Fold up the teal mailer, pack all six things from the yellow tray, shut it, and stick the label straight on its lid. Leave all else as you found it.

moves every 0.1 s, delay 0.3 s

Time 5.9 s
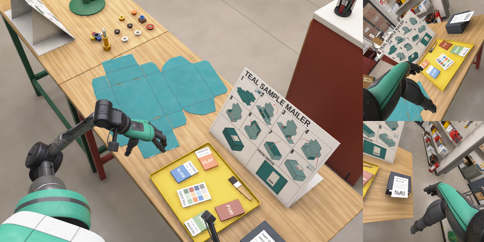C552 R541752324501600500599499516096t515488623i521606624m504606625r487607622l472604602e506735240 L472759420500600500401500483096t515512623i521394624m504394625r487393622l472396602e387769419

hold
B500501501
B499505503
B498511506
B497517509
B496522512
B495526515
B494531518
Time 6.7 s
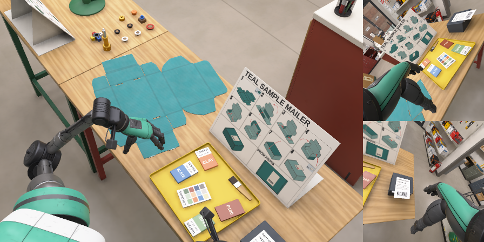C552 R539752329501600501598499518096t515488623i521606624m504606625r487607622l472604602e505735246 L469758425500600500402500482096t515512623i521394624m504394625r487393622l472396602e384769422

B493535521
B493540523
B492544525
B491547526
L499500501 B490549528
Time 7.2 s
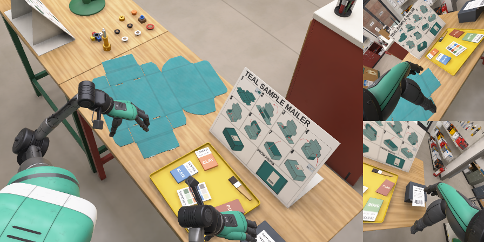C552 R530752355501600501597499525096t515488623i521606624m504606625r487607622l472604602e502735270 L453758446500600500403500475096t515512623i521394624m504394625r487393622l472396602e369769437

B490552530
R499499500 B489554531
B489555532
B489556532
B489556532
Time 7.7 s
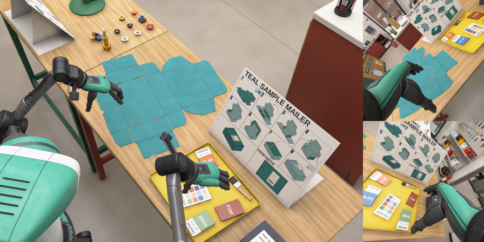C552 R514752394501600501594499535096t515488623i521606624m504606625r487607622l472604602e495735306 L427758476500600500407500465096t515512623i521394624m504394625r487393622l472396602e344769458

B489556532
B489555532
B489554531
B490552530
B491549528
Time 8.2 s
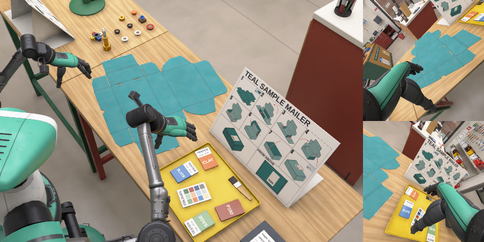C552 R490752435501600501589499546096t515488623i521606624m504606625r487607622l472604602e482735345 L394759505500600500411500454096t515512623i521394624m504394625r487393622l472396602e314769477

B491546526
B491543525
B492539523
B494535520
B495531517
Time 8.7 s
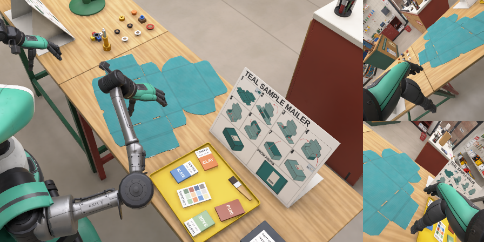C552 R465752467500600501584499555096t515488623i521606624m504606625r487607622l472604602e467735377 L363759527500600500417500445096t515512623i521394624m504394625r487393622l472396602e286769491

B495526515
B496521512
B497516509
B498510506
hold
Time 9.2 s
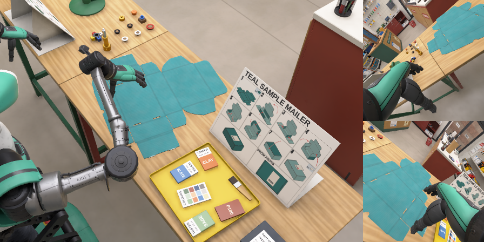C552 R449752485501600500580499560096t515488623i521606624m504606625r487607622l472604602e456735395 L343759539501600500420500440096t515512623i521394624m504394625r487393622l472396602e269769498

hold
hold
hold
hold
hold
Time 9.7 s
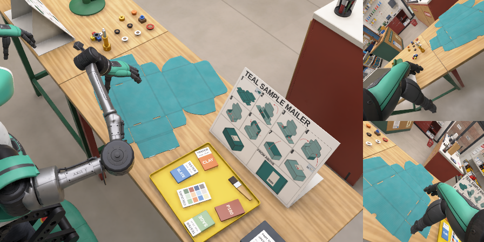C552 R447752488500600501579499561096t515488623i521606624m504606625r487607622l472604602e455735398 L340758540500600500421500439096t515512623i521394624m504394625r487393622l472396602e266769499

hold
hold
hold
hold
hold
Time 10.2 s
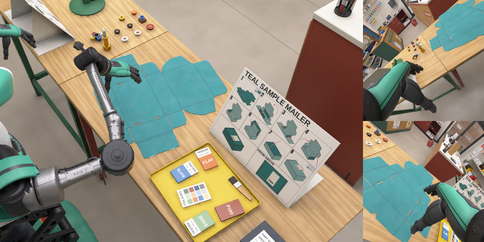C552 R446752488500600501579499561096t515488623i521606624m504606625r487607622l472604602e455735398 L340758541500600500421500439096t515512623i521394624m504394625r487393622l472396602e266769499

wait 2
Lt501499500i500499500
Lt524485503i501491496m500495499r500499500
Lt552455494i503480490m500483497r499490497l499497498
Lt559426475i505465475m500470490r498479491l496495496
Lt531410456i505468474m500462481r496475486l491488490
Lt495424457i503481482m500471481r496474481l489482483
Lm501485488
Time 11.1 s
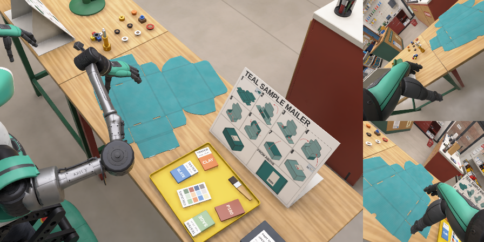C552 R446752488500600501579499561096t515488623i521606624m504606625r487607622l472604602e455735398 L340758541500600500421500439083t565474619i524377615m504377622r487383619l471394602e266769499

Lt482481490m501494493r499489490l495491490
Lt488493498i501497496r499495495
Rt502501500i500501500 Lm500498498l499498497
Rt524515503i501509496m500505499r500501500 Lt496498499
Rt552545494i502520490m500517497r499510496l499503498
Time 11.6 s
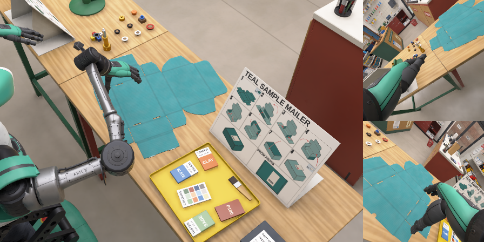C552 R446752488500600501579499561096t515488623i521606624m504606625r487607622l472604602e455735398 L340758541500600500421500439030t559399576i526360601m505348602r483356598l461379588e266769499

Rt558574475i505535475m500530490r498521491l496505496 Lt500499499
Rt531590456i505532474m500538481r496526486l491512490
Rt495576457i504519482m501529481r496526482l489518483
Rm501515488
Rt482519490i501504495m500506493r498511489l496509490
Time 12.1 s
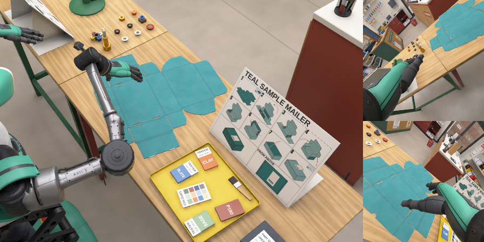C552 R446752488500600501579499561064t579556603i525635606m504636616r485626614l469608600e455735398 L340758541500600500421500439028t555396575i527360601m505347602r482355597l460379588e266769499

Rt489507498m500503497l498503496
Rl499502497
R498501500501500502500t496502499i500503496r500501499
R495503502502500505500t501500499
R491506504504500509500t500501499e502503496
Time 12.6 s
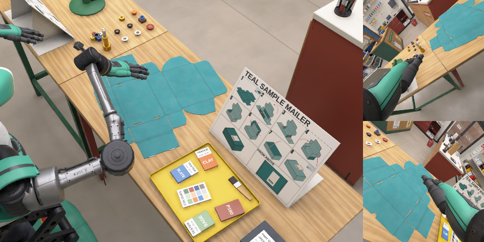C552 R446752488500600501579499561029t557603576i527640601m504654602r482645597l461620589e455735398 L340758541500600500421500439028t555396575i527360601m505347602r482355597l460379588e266769499

R486509505506501514500e502503495
R482509505507502519500e503506492
R477508506508503524500t498501500e503509491
R472507506510504529500t496501500e504511488
R468503506510506535500e504512486
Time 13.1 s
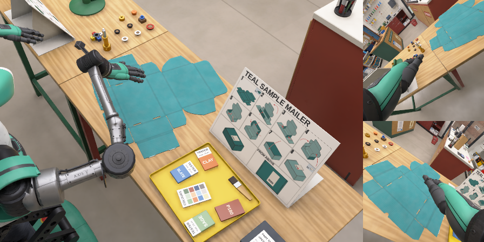C552 R440755491480598509579510560028t557604574i526641601m504654602r482645597l461620588e455738396 L340758541501600500421500439028t555396575i527360601m505347602r482355597l460379588e266769499

R466496505509509541500t499500500e504513484
R467488505508512546500t502499500e504514483
R470480504507514550500e504515481
R476472502504517555500e503516479
R486464501501519560500t501500500e502516477
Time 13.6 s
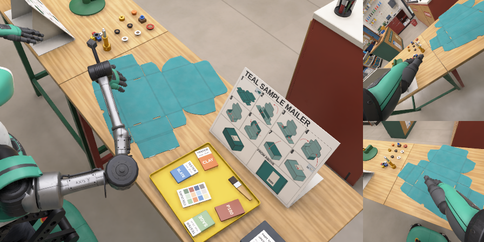C552 R421754495427561531566551555028t554604574i526641601m504653602r482645597l461621588e457744388 L340759541500600500421500439028t555396575i527360601m505347602r482355597l460379588e266769499

R499459501498520564500e501516476
R514458500495520567500e500516475
R531461499493520570500e499515474
R546468498490520572500e498514473
R558480497488519574500e497514473
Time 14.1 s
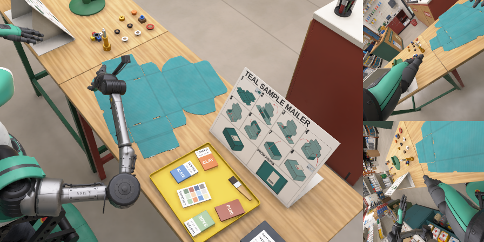C552 R416731497427469561498590543028t556604574i526641601m504653602r482645597l461621588e458752377 L340758541501600500421500439028t555396575i527360601m505347602r482355597l460379588e266769499

R567493495488519574500e496513474
R572509491488519574500e495512474
R571524487488518573500
R567538483489518571500
R560549479490519568500
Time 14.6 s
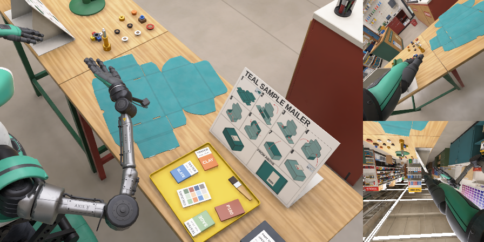C552 R451722495525448582417532546028t556604574i526641601m504653602r482645597l461621588e457758363 L340759541501600500421500439028t555396575i527360601m505347602r482355597l460379588e266769499

R549557474491519565500
R538561471491519561500
R527562469491519556500
R517560468492519551500
R509555468492519546500
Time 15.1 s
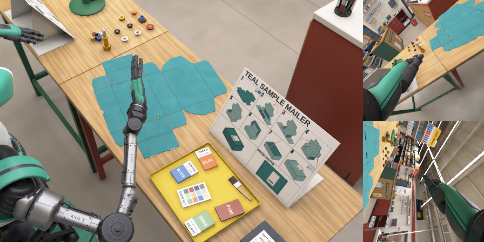C552 R482752483569531566453450573028t556604574i526641601m504653602r482645597l461621588e453760350 L340758541501600500421500439028t555396575i527360601m505347602r482355597l460379588e266769499

R502548470492518540500
R497541472493516533500
R495534475493513528500
R494526479494511522500
R494519485495509516500
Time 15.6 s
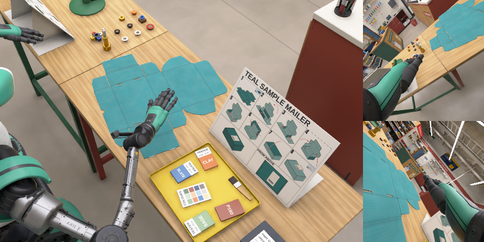C552 R485782465538584540525450583028t556604574i526641601m504653602r482645597l461621588e450760342 L340758541500600500421500439028t555396575i527360601m505347602r482355597l460379588e266769499

R496512490497506511500
R498506494498503506500
hold
hold
hold
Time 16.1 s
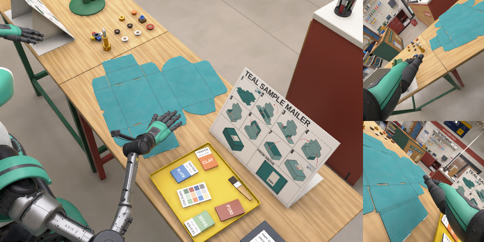C552 R482792457517594530548466580028t556604574i526641601m504653602r482645597l461621588e449760339 L340758541500600500421500439028t555396575i527360601m505347602r482355597l460379588e266769499

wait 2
L500500500
L502501501499501499500
L504502502498501498500
L506503504498502497500e506505503
L509505505497503497500e509508505
L512506506496504496500e510508506
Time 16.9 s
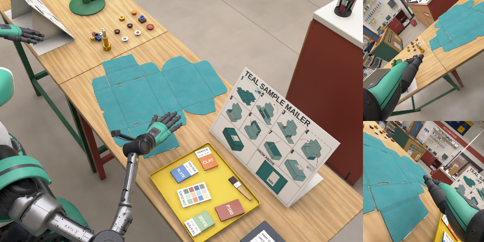C552 R482792457517594529548466581028t556604574i526641601m504653602r482645597l461621588e449760339 L341759541502600498420501439028t555396575i527360601m505347602r482355597l460379588e266769499

L515508507495505495500e510508506
L518509508495505493500e512510506
L522509508494506493500e515511508
R500499500 L525510508494507493500e517510509
L529511508494508492500e519510510
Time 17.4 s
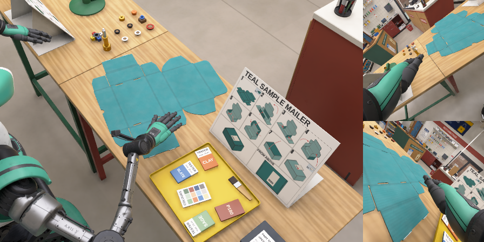C552 R482792457517594529548466581028t556604574i526641601m504653602r482645597l461621588e449760339 L348763544510599490416503446028t555396575i527360601m505347602r482355597l460379588e272773502

L533513507494508492500e522511510
L537513506494509493500e524510512
L540512505494509493500e526507513
L543513504495509493500e528506513
L546512502496510493500e529504513
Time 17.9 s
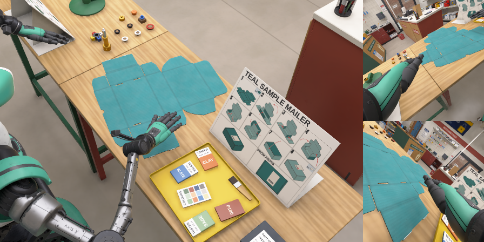C552 R482792457518594529548466581028t556604574i526641601m504653602r482645597l461621588e449760339 L365769548519595476409508458028t555396575i527360601m505347602r482355597l460379588e283778509

L547512500496510494500e530501514
L548512498497510496500
L549511497499509497500e531496514
L548511496500509497500e530493513
L546511496501508498500e529490513
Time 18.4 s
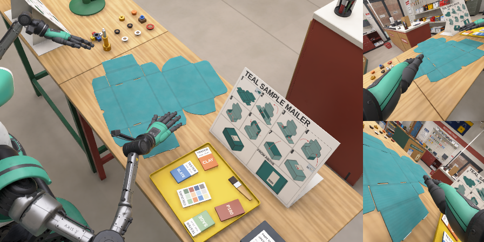C552 R482792457517594529548466581028t556604574i526641601m504653602r482645597l461621588e449760339 L389776548521591464404513475028t555396575i527360601m505347602r482355597l460379588e298778516

L543510497503508499500e528487512
L540510498504507501500e527485512
L536509500505505501500e525483511
L532509502507504502500e522482509
L528507505508504502500e520479508
